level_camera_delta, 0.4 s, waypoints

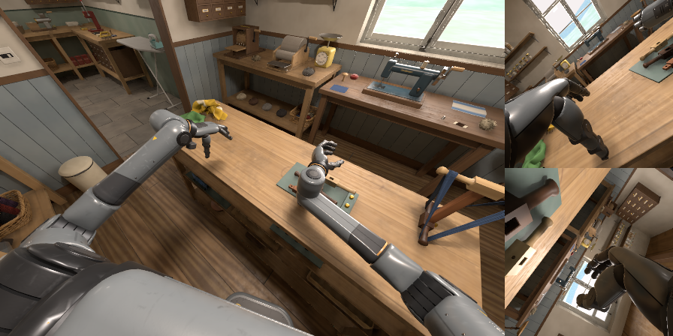R 322 456 473, 94 16 32, -32 -1 95, 43, tips 17 17 124, 26 77 125, 6 77 124, -15 78 121. L -139 442 523, 16 97 18, -66 24 -71, 96, tips 17 13 122, 29 -106 123, 6 -107 125, -18 -107 121. Camera 631, 0 74 67, 100 0 0

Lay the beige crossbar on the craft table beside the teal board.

R505529502508527545501t500500500i500500500m500500500r500500500 L500500500500500500500t500500500
